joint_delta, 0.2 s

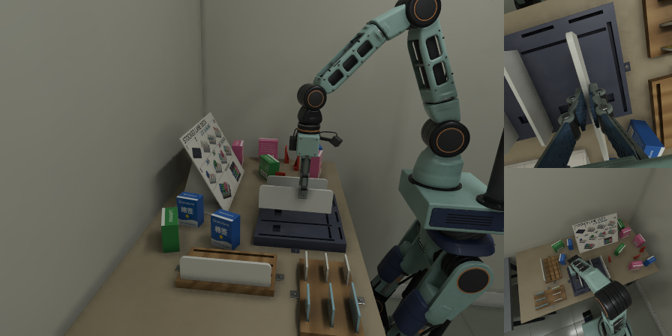R joints 4 17 17 119 -6 44 17, 429 83 129, 1 1 -100, 0 100 1, 7. Torso joints 391. Base. Camera 477 1084 570, 10 -93 -35, -99 -11 2

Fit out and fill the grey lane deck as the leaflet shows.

R500524488529484449502493 B500500500
